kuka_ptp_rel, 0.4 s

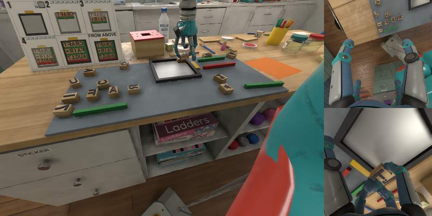R joints 74 73 -98 76 -78 62 -136, 482 -502 67, -3 -4 -100, 88 -48 -1, 68, tips 0 -98 105, 25 0 126, 0 -17 79, -24 0 124. L joints 131 24 -87 34 -56 115 -47, 488 63 540, -1 0 -100, 0 -100 0, 126, tips 0 73 123, 73 0 123, 0 -73 123, -73 0 123. Torso joints 439. Base. Head -42 45. Camera 137 -54 274, 53 -47 -71, -67 -74 0

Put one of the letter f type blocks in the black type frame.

R: PTP_REL {A1 -1.95, A2 -0.06, A3 0.56, A4 -0.17, A5 0.24, A6 -2.90, A7 -1.07}
R: GRIP(67.8)
L: PTP_REL {A1 0.00, A2 -0.05, A3 -0.01, A4 -0.08, A5 -0.01, A6 0.02, A7 -0.03}
